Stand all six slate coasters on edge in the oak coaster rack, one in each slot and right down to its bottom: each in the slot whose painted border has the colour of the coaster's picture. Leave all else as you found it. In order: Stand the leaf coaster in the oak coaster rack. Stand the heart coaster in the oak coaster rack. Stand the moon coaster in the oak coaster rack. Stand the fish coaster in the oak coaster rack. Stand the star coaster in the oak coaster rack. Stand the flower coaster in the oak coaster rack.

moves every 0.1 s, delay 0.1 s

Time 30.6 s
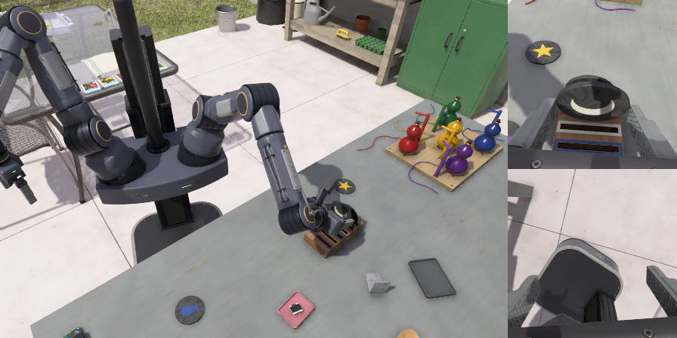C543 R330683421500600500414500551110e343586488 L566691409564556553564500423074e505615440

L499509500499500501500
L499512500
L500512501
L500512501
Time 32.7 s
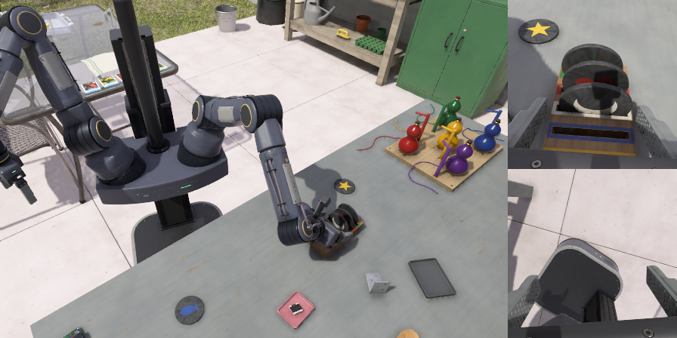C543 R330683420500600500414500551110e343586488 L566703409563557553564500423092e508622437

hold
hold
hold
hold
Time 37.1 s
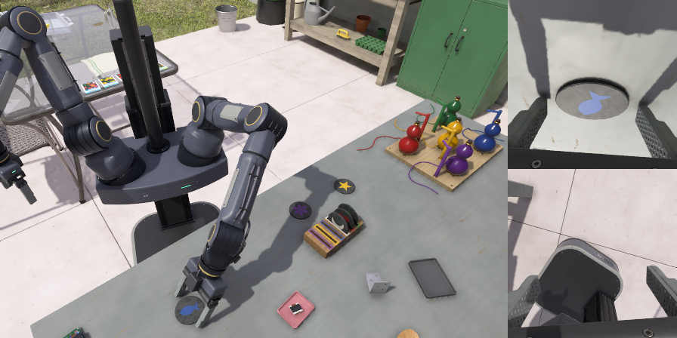C543 R330683420500600500414500551110e343586488 L461712347456582463564500423092e510629434

L500500501
hold
hold
hold
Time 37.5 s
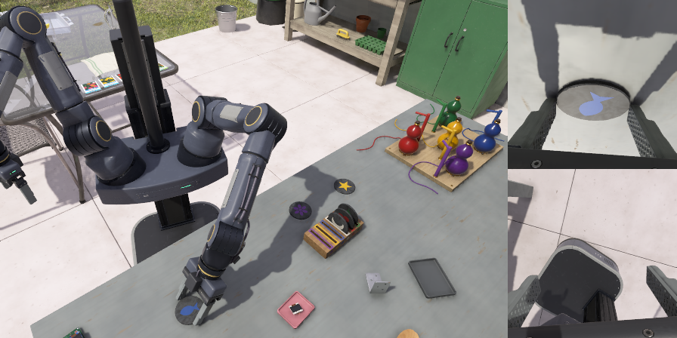C543 R330683420500600500414500551110e343586488 L461712347456582463564499423074e510629434

hold
hold
hold
L501500502
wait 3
L503490503503500497500
L508478505507500492500
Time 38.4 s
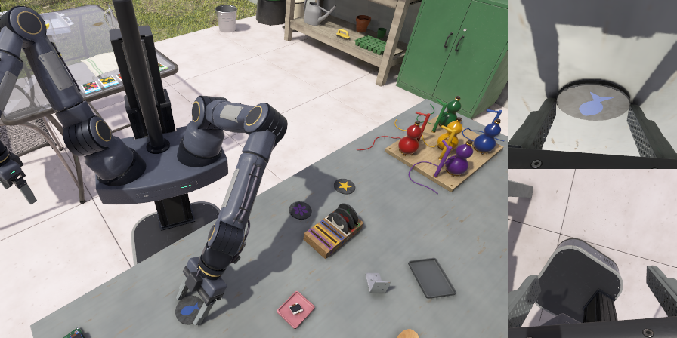C543 R330683420500600500414500551110e343586488 L461712347456582464564500423074e510628435

L519466511510500488500
L530464518511500486500
L539467522512500485500
L543473525513500484500
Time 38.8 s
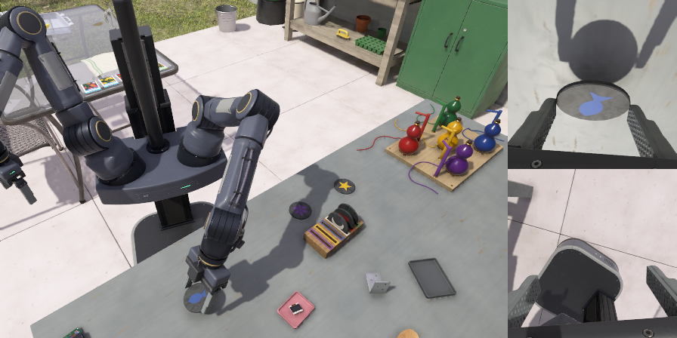C543 R330683420500600500414500551110e343586488 L471699352472593476564500423074e504616438

L547477526513500484500
L547480527513500484500
L548484528513500484500
L549486529513500484500
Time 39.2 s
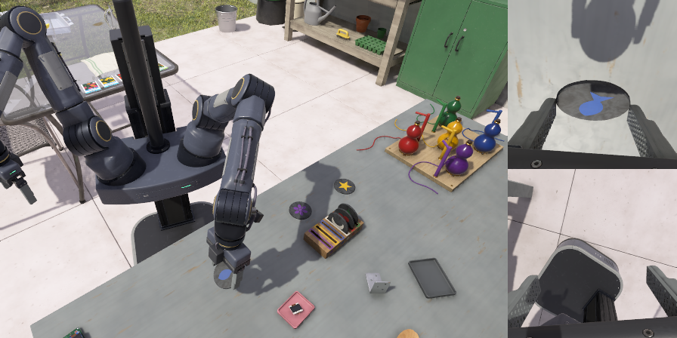C543 R330683420500600500414500551110e343586488 L490690363494600495564500423074e501610442

L548489528513500485500
L549490529513500484500
L550492529513500484500
L550492529513500484500e503501500
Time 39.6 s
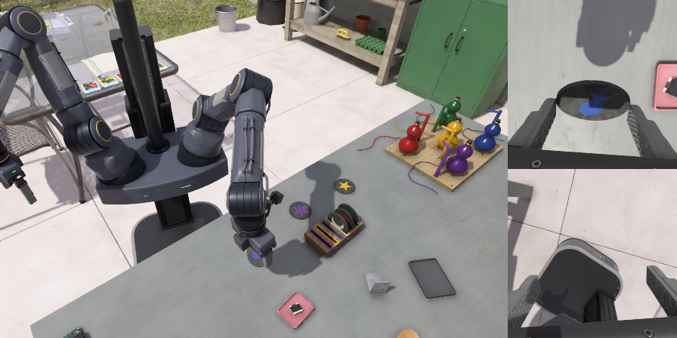C543 R330683420500600500414500551110e343586488 L511686375517598514564500423074e501608443

L550494529513500484500
L550496529513500484500
L549498529513500484500
L550500530513500484500
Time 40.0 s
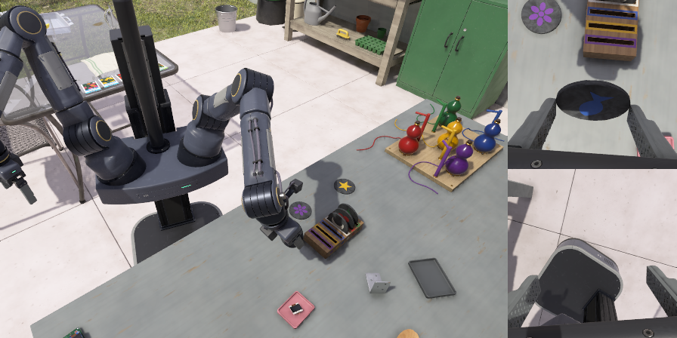C543 R330683420500600500414500551110e343586488 L532683387538587531564500423074e502609443

L550503530513500484500
L550505529513500485500
L543509526512500486500
L534512521509501488500
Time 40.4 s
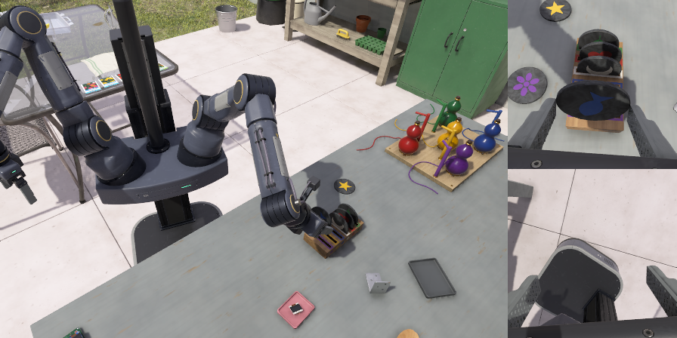C543 R330683420500600500414500551110e343586488 L553685400555569547564501424074e504613441

L522512514507501491500
L512510509505500494500
L504506504502500497500
L501502502
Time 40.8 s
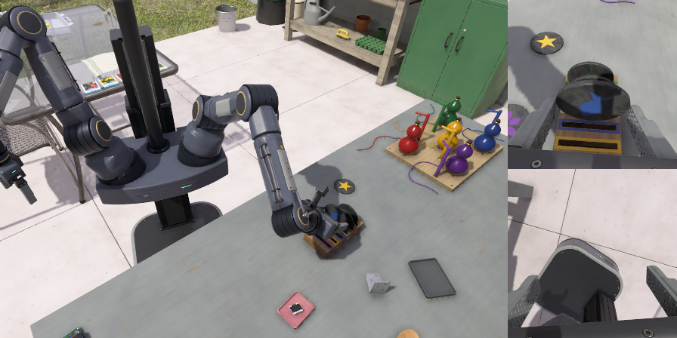C543 R330683420500600500414500551110e343586488 L561690405563557553564500423074e505616439

hold
hold
L500506501
L500512501
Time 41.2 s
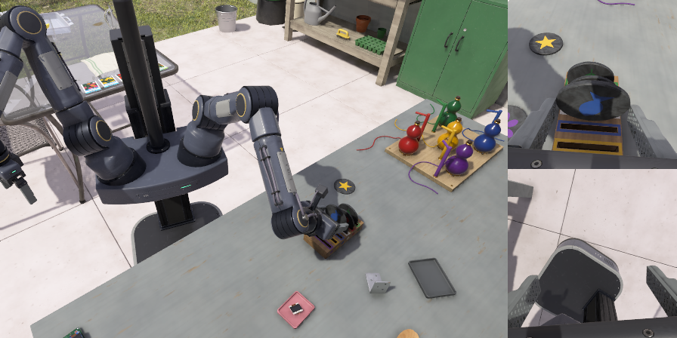C543 R330683421500600500414500551110e343586488 L561690405563557552564500423074e505617438

L500515501
L500513500
L499512500
L499511501
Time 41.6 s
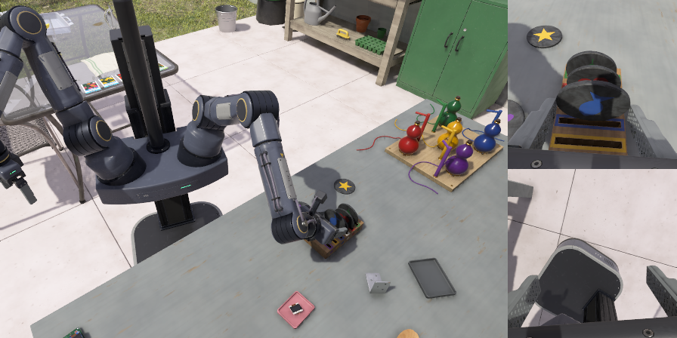C543 R330683420500600500414500551110e343586488 L561697405563557553564500423074e505620436

L500510501
L500510501
L500510501
L500509501500500500518
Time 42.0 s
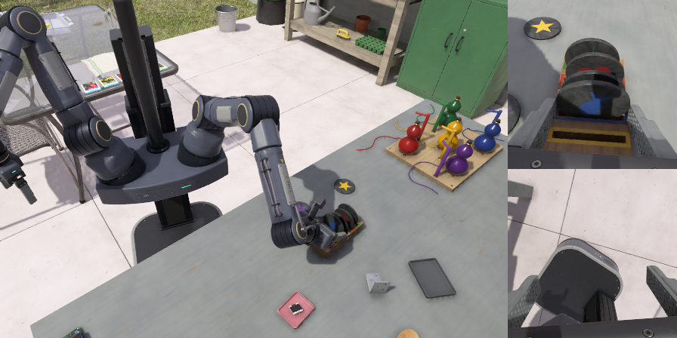C543 R330683420500600500414500551110e343586488 L561702405563557552564500423074e506623435

L500505501
hold
hold
hold
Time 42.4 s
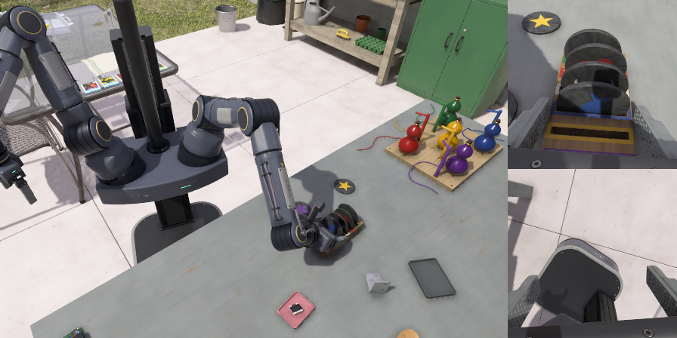C543 R330683420500600500414500551110e343586488 L561704405563557553564500423092e506623435

hold
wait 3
L498491499497500503500
L496482500494500507500
L498474508491500511500
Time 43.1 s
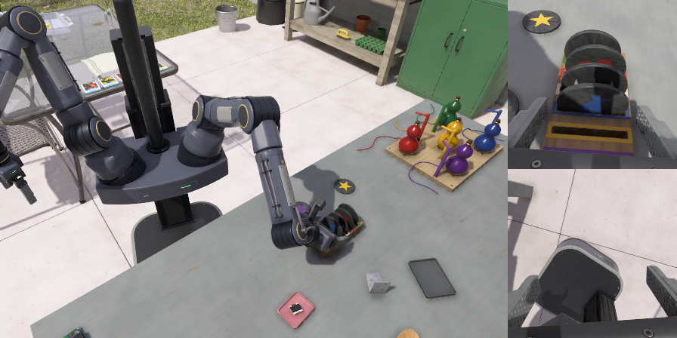C543 R330683420500600500414500551110e343586488 L560700405560562550564500423092e506619437

L503470517489500514500e516465542
L509473526488500515500
L513481531488500514500
L516487535488499515500
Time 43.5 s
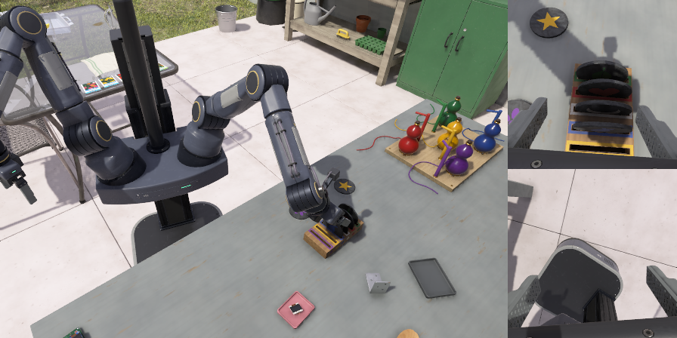C543 R330683421500600500414500551110e343586488 L564690414546581538564500423092e513605457

L517491535488499515500
L517495535488500514500
L517497536488500514500
L518499536488500515500
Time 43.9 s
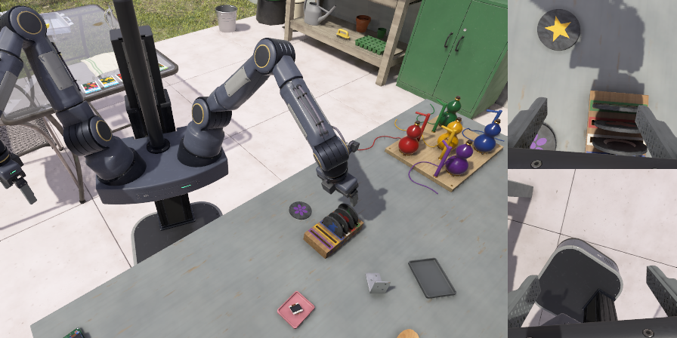C543 R330683421500600500414500551110e343586487 L571687429527594522564500423092e517599476

L519501537488500515500
L519504536488500515500
L517506534488500514500
L518509535488500514500
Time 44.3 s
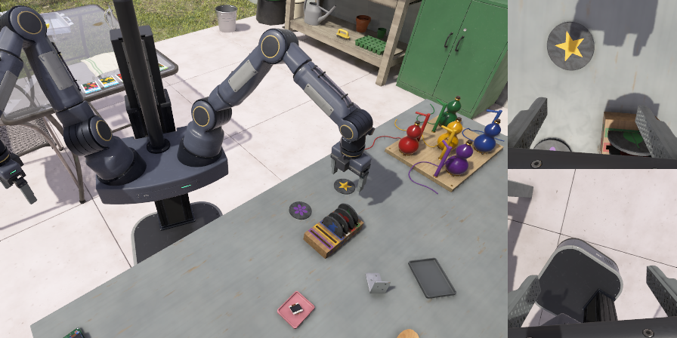C543 R330683421500600500414500551110e343586487 L579689444505600505564500423092e521599489

L517511535488500514500
L515516532488500515500
L514520529488500514500
L509523522489500513500
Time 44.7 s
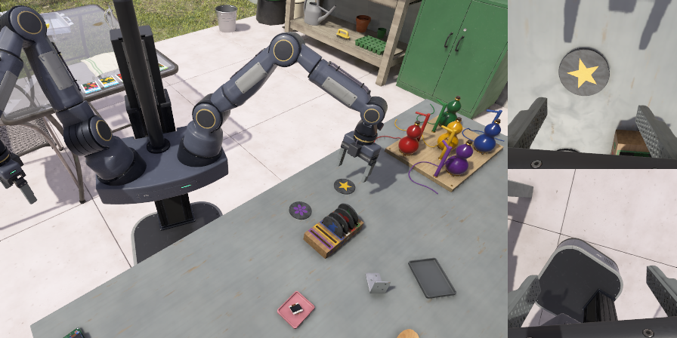C543 R330683421500600500414500551110e343586487 L586696458484598487564500423092e530607497

L504523514490500511500
L500518506493500508500
L499512502496500505500
L498505500498500503500
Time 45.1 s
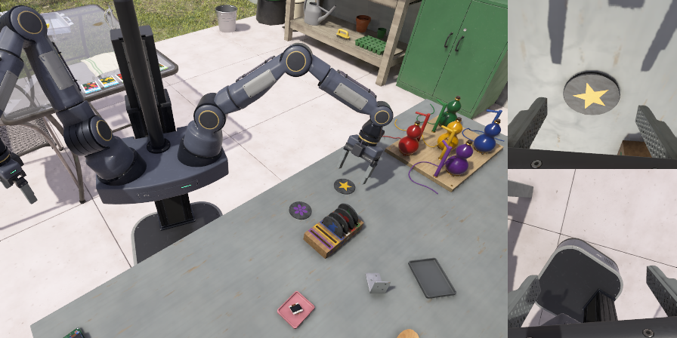C543 R330683421500600500414500551110e343586488 L587704462472593476564500423092e537616500

hold
L499499500
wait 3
L498499499
hold
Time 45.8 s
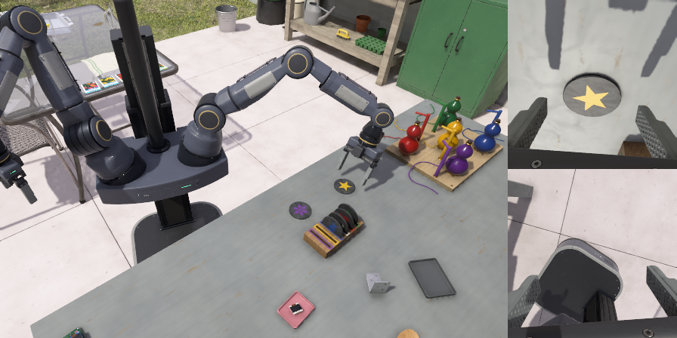C543 R330683421500600500414500551110e343586488 L586704461471593476564500423092e537617500

hold
hold
L494506497496500505500
L490513493492500509500
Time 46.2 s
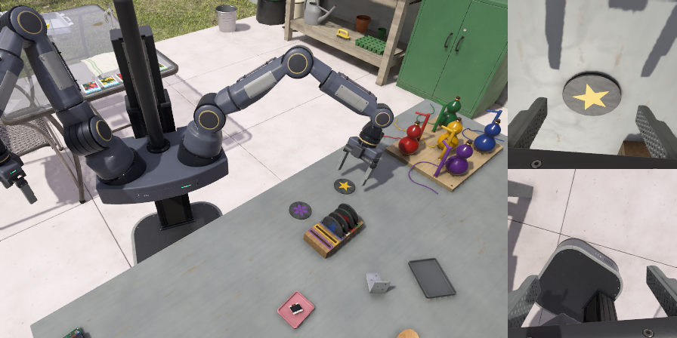C543 R330683421500600500414500551110e343586488 L585705461469591474564500423092e538618500

L490516492491500511500
L492513494491500510500
L494510496494500506500
L496506498497500503473
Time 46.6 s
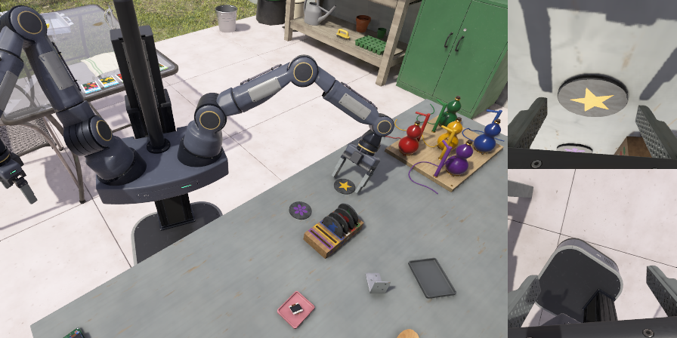C543 R331683421500600500414500551110e343586488 L582712458457583464564500423092e542626502

L498502499
hold
hold
hold
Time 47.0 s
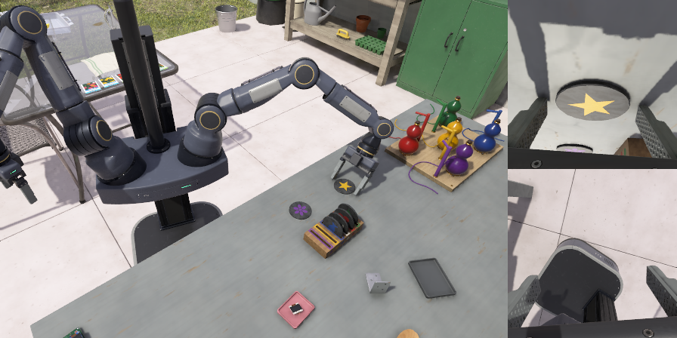C543 R330683421500600500414500551110e343586488 L582712458456582463564500423080e543627502

hold
hold
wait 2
L498491499503500496500
L497482497507500492500
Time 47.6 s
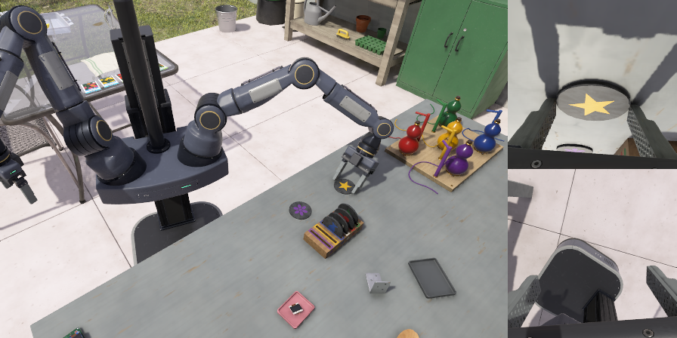C543 R330683421500600500414500551110e343586488 L582712458456582463564500423074e542625502

L495472492510500488500
L492467487512500486500
L490465481513500484500
L488468478512500485500
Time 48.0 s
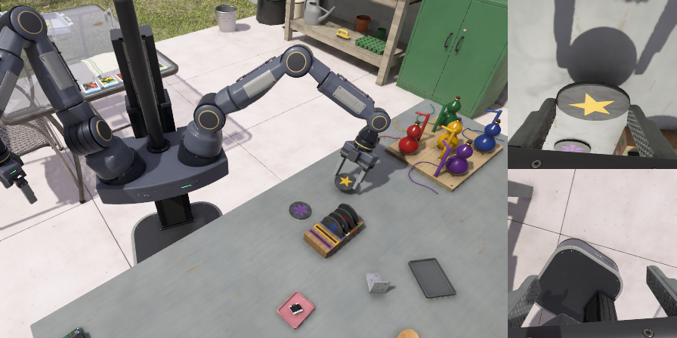C543 R330683421500600500414500551110e343586488 L580700453472593477564500423074e531609497

L487470476512500485500
L486472474513500485500
L486474472513500485500
L485476470513500485500
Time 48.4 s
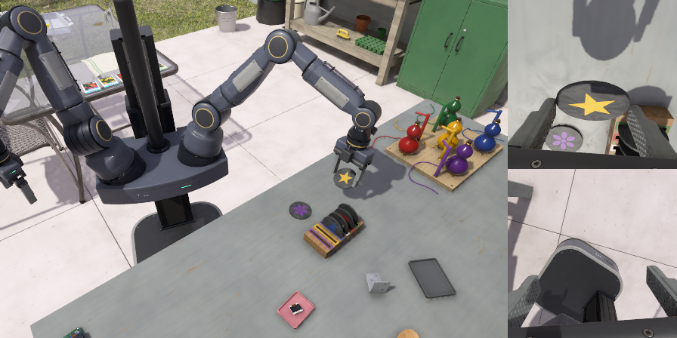C543 R330683421500600500414500551110e343586488 L574688442494600495564500423074e521599490

L484478469513500484500
L484480469512500484500
L484482468512500485500
L484484468513500485500
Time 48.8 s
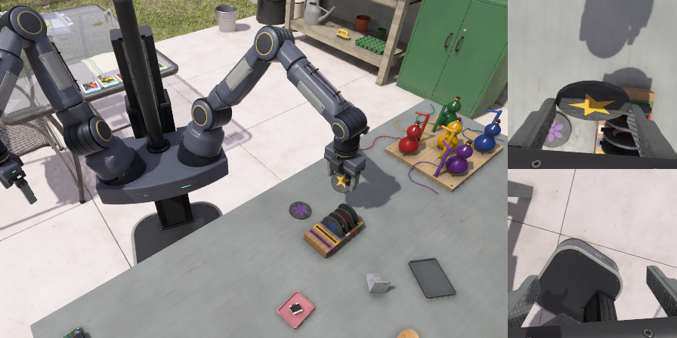C543 R330683421500600500414500551110e343586488 L568679429517598514564500423074e515596480

L484488467513500485500
L483491465513500485500
L483496464513500484500
L484503466512501484500
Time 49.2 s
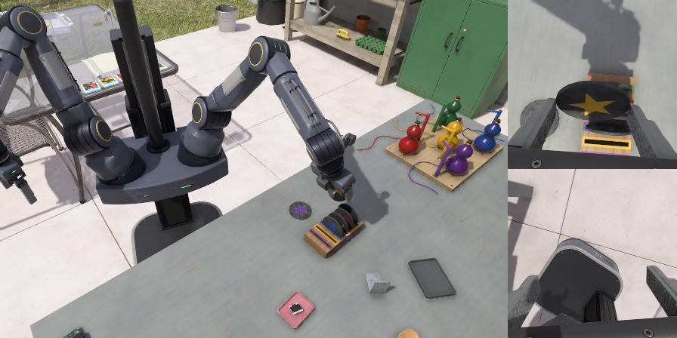C543 R330683421500600500414500551110e343586488 L561675414538587532564500423074e511601462

L486514470512501485500
L489523476512500485500
L494527485511500486500
L498527493510500488500
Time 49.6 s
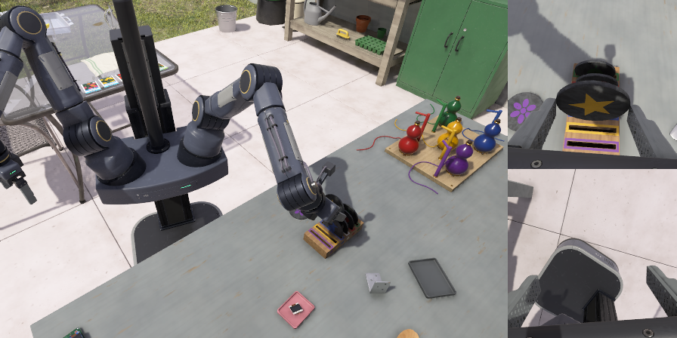C543 R330683420500600500414500551110e343586488 L556682402555569546564500423074e505612443

L501521499507500491500
L501513501504500494500
L500505501502500498500
hold
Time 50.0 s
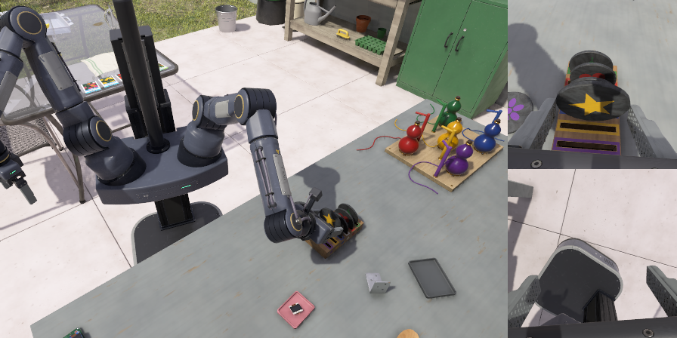C543 R330683420500600500414500551110e343586488 L556690401563558552564500423074e503618437

L500500501500500500500
hold
hold
hold
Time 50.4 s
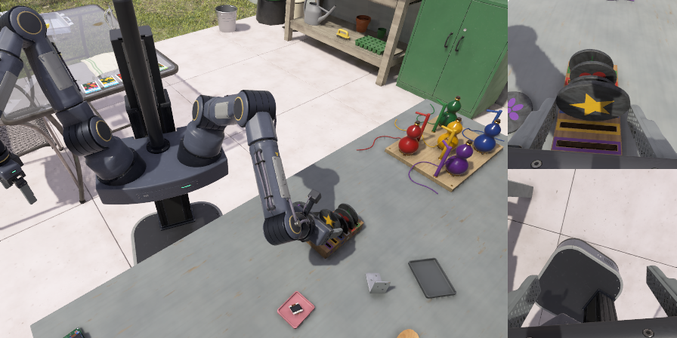C543 R330683420500600500414500551110e343586488 L556690401563557552564500423074e503618436

hold
L500499502
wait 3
L500506502e504505499
L500513502e505507498
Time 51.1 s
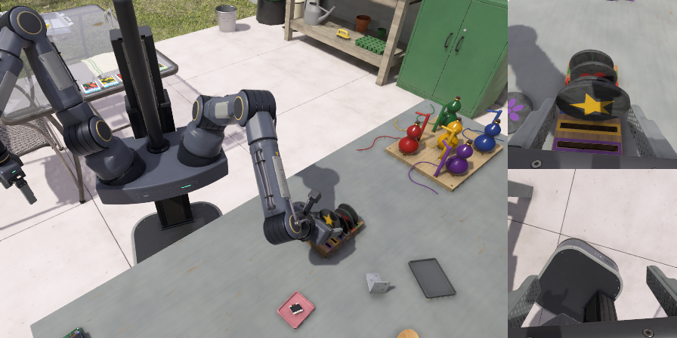C543 R330683420500600500414500551110e343586488 L556690401563557552564500423074e504619437

L500515502
L500514501
L500511501
L500509501
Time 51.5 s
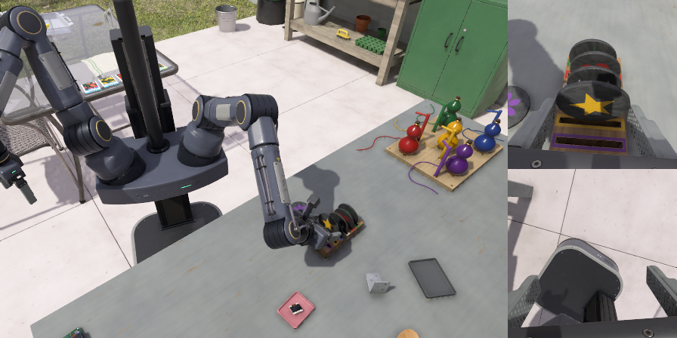C543 R330683420500600500414500551110e343586488 L556697401563557553564500423074e505622435

L500504501
L500501501
hold
hold
L500504501
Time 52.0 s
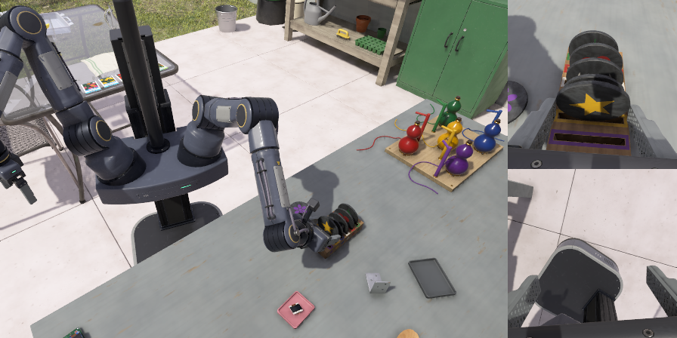C543 R330683420500600500414500551110e343586488 L556699401563557552564500423074e505622435

L500509501
L500512501
L500509501500500500518
L500505501
